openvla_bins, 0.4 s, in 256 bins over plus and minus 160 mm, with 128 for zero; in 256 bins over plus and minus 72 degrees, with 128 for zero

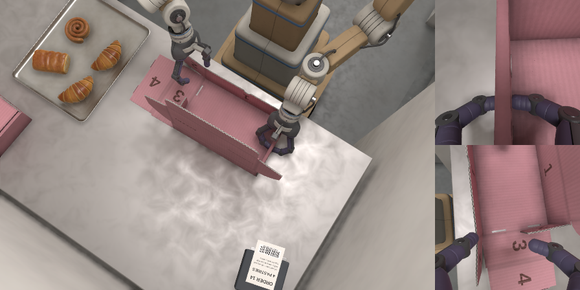R -61 -198 1304, 19 54 82, -65 70 -30, 64, tips 0 -47 146, 0 34 135. L 157 15 1379, -24 64 73, -87 -48 14, 4, tips 0 11 129, 0 -10 130. Base. Camera 1360, -1 -22 -98

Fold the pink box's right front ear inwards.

133 116 131 115 131 139 89 128 139 118 128 125 128 132 131 127 128 128 128 0 128 128 128 128 128 128 128 128 128
